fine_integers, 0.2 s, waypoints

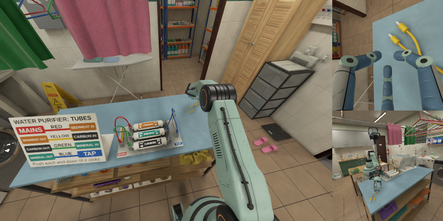R 756 -218 78, 55 -48 -68, -51 45 -73, 27, tips 0 -21 146, 18 11 146, -18 11 146. Base. Head -12 46. Camera 50 194 687, 68 -14 -72, -20 -98 0
75586,-21768,7797,-10788,23832,-10316,2662,0,-2135,14634,1836,1103,14618,-1828,1067,14636,0,0,0,-2014,7997

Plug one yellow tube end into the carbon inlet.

75696,-21784,7204,-10823,23693,-10335,2666,0,-2096,14629,1916,1169,14621,-1819,1067,14645,-14,18,0,-2011,7998
